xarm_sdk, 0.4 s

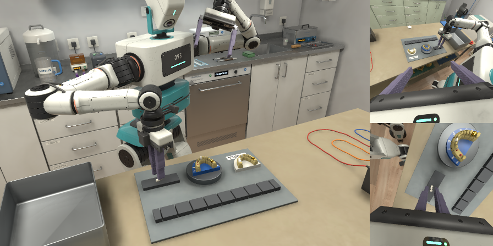R 331 -387 51, 0 0 -100, 95 -32 0, 20. L 280 57 347, 20 -71 -68, -79 -53 31, 128. Camera 812 -907 594, -51 72 -46, 83 56 -4
right.set_servo_cartesian([331.4, -387.4, 51.0, -180.0, 0.0, 71.5])
right.set_gripper_position(134)
left.set_servo_cartesian([279.9, 57.1, 346.9, 155.3, -41.7, -39.4])
left.set_gripper_position(850)

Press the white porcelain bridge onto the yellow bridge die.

right.set_servo_cartesian([332.2, -387.6, 34.4, -180.0, 0.0, 70.0])
right.set_gripper_position(86)
left.set_servo_cartesian([280.0, 57.1, 346.9, 155.3, -41.7, -39.3])
